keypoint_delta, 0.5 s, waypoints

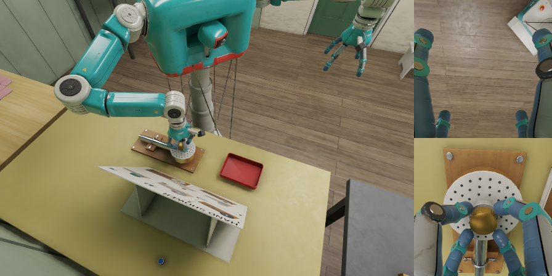R -113 702 484, 0 100 -1, -91 -1 -41, 37, tips 0 -24 123, 25 0 123, 0 26 123, -25 0 123. L 463 467 663, 0 100 0, -90 0 -44, 126, tips 0 73 123, 73 0 123, 0 -73 123, -73 0 123. Base. Camera 792, -2 81 59, 100 2 0

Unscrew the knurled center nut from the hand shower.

R501499500480500508521500491t500504500i494500500m500493500r507500500 L500500500500500500500500500 B500500500
